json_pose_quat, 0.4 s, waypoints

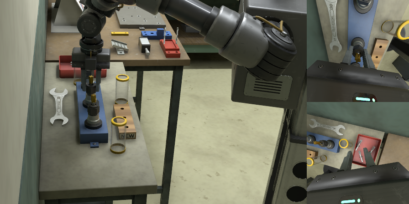R 652 -221 179, 30 30 -90, 71 -71 0, 34. L 551 58 100, 0 0 -100, -98 -21 0, 29. Base. Camera 210 1352 786, 10 -87 -48, -99 -15 7
{"right": {"position": [0.652, -0.221, 0.179], "rotation": [0.083, -0.901, -0.374, -0.202], "gripper": 0.034}, "left": {"position": [0.551, 0.058, 0.100], "rotation": [0.001, -0.778, 0.629, 0.000], "gripper": 0.029}, "base": [0.000, 0.000, 0.000]}

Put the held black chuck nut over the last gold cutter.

{"right": {"position": [0.651, -0.221, 0.179]}, "left": {"position": [0.551, 0.058, 0.101], "rotation": [0.001, -0.664, 0.747, 0.000], "gripper": 0.042}}
